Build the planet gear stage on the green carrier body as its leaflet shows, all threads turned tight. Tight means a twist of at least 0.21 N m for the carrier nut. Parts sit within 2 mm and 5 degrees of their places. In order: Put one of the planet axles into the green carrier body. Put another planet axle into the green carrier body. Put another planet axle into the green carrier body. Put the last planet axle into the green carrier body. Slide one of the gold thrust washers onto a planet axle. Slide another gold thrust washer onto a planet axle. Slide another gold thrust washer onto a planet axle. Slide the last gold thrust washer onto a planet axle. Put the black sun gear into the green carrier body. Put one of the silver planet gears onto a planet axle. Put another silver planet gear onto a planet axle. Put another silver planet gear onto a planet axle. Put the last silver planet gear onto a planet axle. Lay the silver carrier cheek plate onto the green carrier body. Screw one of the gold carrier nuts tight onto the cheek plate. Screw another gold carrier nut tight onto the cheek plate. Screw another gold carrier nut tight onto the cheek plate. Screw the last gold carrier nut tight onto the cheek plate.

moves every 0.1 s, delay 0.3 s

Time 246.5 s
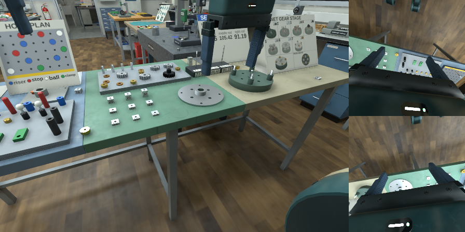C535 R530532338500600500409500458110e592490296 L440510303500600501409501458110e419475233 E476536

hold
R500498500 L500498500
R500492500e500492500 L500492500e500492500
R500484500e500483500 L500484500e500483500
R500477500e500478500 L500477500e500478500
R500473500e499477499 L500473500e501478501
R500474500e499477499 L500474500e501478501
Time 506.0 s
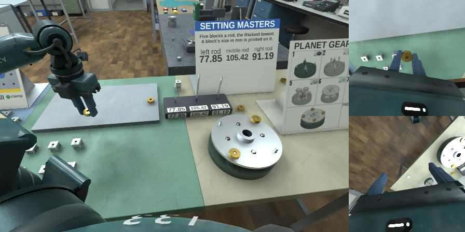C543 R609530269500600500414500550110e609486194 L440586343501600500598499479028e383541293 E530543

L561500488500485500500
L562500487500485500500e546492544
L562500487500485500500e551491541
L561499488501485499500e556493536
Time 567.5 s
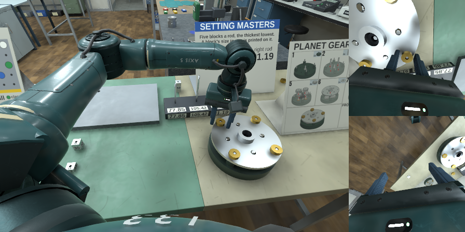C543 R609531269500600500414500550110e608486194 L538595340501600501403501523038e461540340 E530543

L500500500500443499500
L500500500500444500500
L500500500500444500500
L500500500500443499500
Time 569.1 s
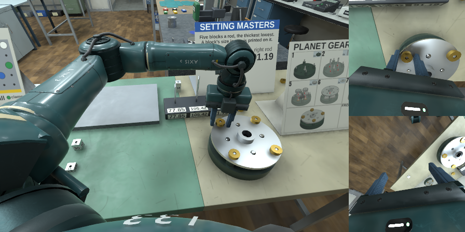C543 R609531269500600500414500550110e609487194 L537595340502600500600498497038e461542340 E530543

L500501500500444500500
L500500500500447500480
L500500500500465500500
L500500500500489500500
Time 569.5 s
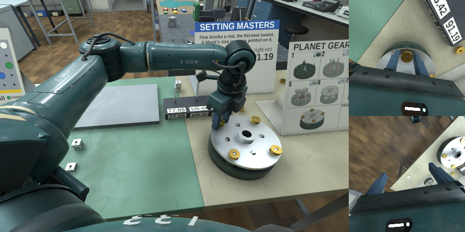C543 R609531269500600500414500550110e609487194 L537596340501600500569499572038e461542340 E530543

L500500500500518500500
L500500500500541500500
L500500500500552500500
L500500500500554500500
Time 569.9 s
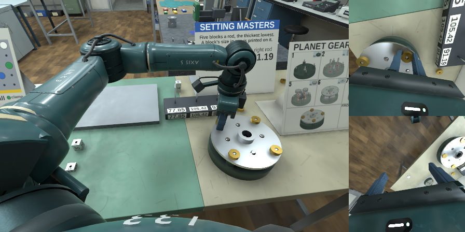C543 R609531269500600500414500550110e609487194 L537596340501600500525499597027e462542340 E530543

L500500500500553500500e501497500
L500500500500553501500
L500500500500554501500
L500500500500553501500
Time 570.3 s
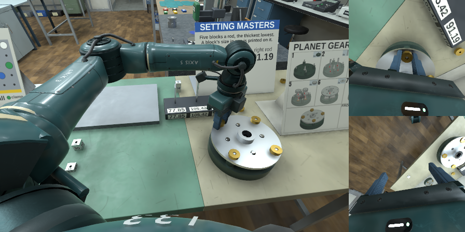C543 R609531269500600500414500550110e609487194 L537596340501600500580499559027e461542340 E530543

L500500500500553500500
L500500500500553500500
L501500500500553500500
L501500500500554501500
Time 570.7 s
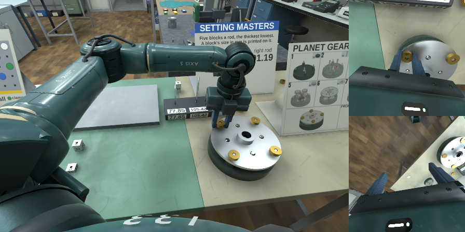C543 R609532269500600500414500550110e609487194 L537597340501600501599499485027e461543340 E530543

L501500500500554501500
L501500500500553500500
L500500500500553500500
L500500500500554500500
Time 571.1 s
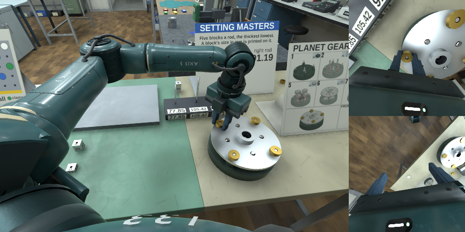C543 R609532269500600500414500550110e609487194 L537597340501600500560500420027e462543340 E530543

L500500500500554500490
L500500500500553501500
L500500500500553501500
L500500500500554501500
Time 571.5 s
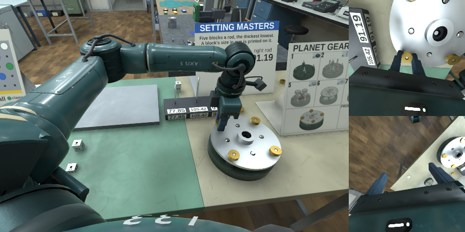C543 R609532269500600500414500550110e609487194 L537597340501600501485501401026e461542340 E530543

L500500500500554501500
L500500500500553501500
L500500500500553501500
L500500500500553501500
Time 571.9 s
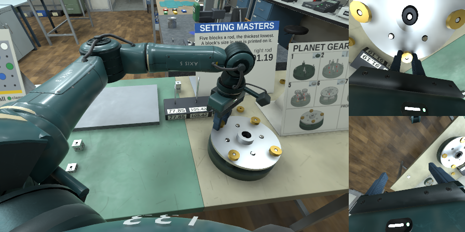C543 R609532269500600500414500550110e609487194 L537597340501600500420501441026e461542340 E530543

L500500500500554501500
L500500500501554501500
L500500500501553501500
L500500500501553501500
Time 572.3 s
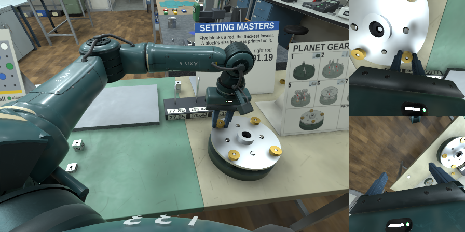C543 R609532269500600500414500550110e609487194 L537597340502600500401502514026e461543340 E530543

L500500500501554501500
L500500500501550501500
L501500500501532501500
hold
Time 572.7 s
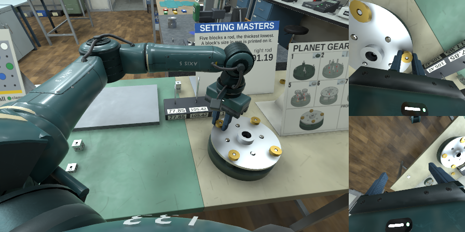C543 R609532269500600500414500550110e609487194 L537597340502600500440501580026e461542340 E530543

hold
hold
L501500500501500500511
hold
